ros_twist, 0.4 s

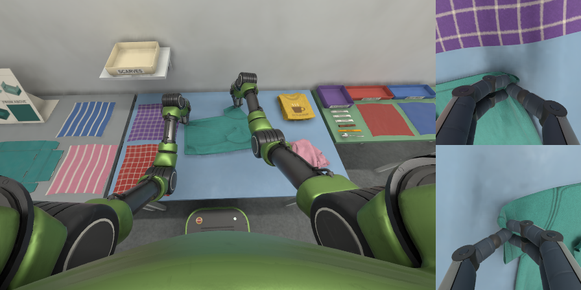R 769 -144 810, -2 -1 -100, -94 -35 2, 0, tips 0 -4 143, 12 6 145, -12 6 145. L 666 157 797, -2 1 -100, 96 -28 -2, 0, tips 0 6 142, 12 -7 145, -12 -6 145. Base. Camera 100 -3 1531, 47 -2 -88, -4 -100 0

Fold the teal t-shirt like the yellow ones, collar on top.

right_twist: {linear: {x: -0.043, y: -0.001, z: 0.063}, angular: {x: 0.00, y: -0.08, z: -0.02}}
right_gripper: {position: 0.000}
right_thumb: {thumb_x: 0.000, thumb_y: 0.000, thumb_z: 0.000}
right_index: {index_x: 0.000, index_y: 0.000, index_z: 0.000}
right_middle: {middle_x: 0.000, middle_y: 0.000, middle_z: 0.000}
left_twist: {linear: {x: -0.008, y: 0.001, z: 0.022}, angular: {x: 0.01, y: -0.09, z: -0.02}}
left_gripper: {position: 0.000}
left_thumb: {thumb_x: 0.000, thumb_y: 0.000, thumb_z: 0.000}
left_index: {index_x: 0.000, index_y: 0.000, index_z: 0.000}
left_middle: {middle_x: 0.000, middle_y: 0.000, middle_z: 0.000}
cmd_vel: {linear: {x: 0.000, y: 0.000}, angular: {z: 0.000}}
